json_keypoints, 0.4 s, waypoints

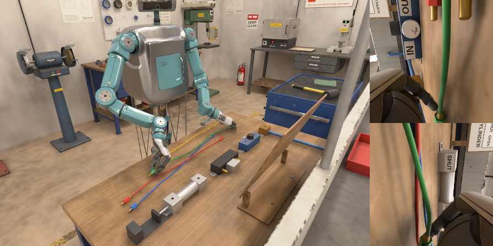R 436 -423 28, 2 -75 -66, 100 0 3, 4, tips 14 33 124, 16 59 126, 7 45 62. L 452 190 18, 5 77 -64, -100 3 -4, 15, tips 11 -26 123, 19 -70 126, 7 -43 68. Base. Camera 1094 -918 653, -62 66 -44, 74 68 -2
{"right": {"points": [433.8, -333.4, 108.1, 424.5, -423.1, 28.0, 448.2, -423.1, 28.8], "thumb": [14.0, 33.0, 124.0], "index": [15.7, 58.6, 125.6], "middle": [6.7, 44.8, 62.4]}, "left": {"points": [446.4, 97.8, 94.8, 434.6, 190.2, 17.1, 469.9, 189.0, 18.4], "thumb": [10.7, -26.2, 123.5], "index": [18.6, -69.6, 125.6], "middle": [6.7, -43.2, 68.5]}, "base": [0.0, 0.0, 0.000]}

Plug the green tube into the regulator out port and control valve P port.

{"right": {"points": [433.8, -333.3, 108.2, 426.4, -423.0, 28.2, 446.4, -423.0, 28.8], "thumb": [15.5, 44.2, 120.9], "index": [17.8, 47.8, 122.7], "middle": [6.7, 44.9, 63.1]}, "left": {"points": [446.0, 97.8, 97.7, 433.3, 190.4, 20.1, 471.3, 188.9, 21.4], "thumb": [14.4, -23.5, 124.3], "index": [15.6, -69.8, 125.6], "middle": [6.2, -43.3, 73.8]}, "base": [-0.2, -0.1, 0.000]}
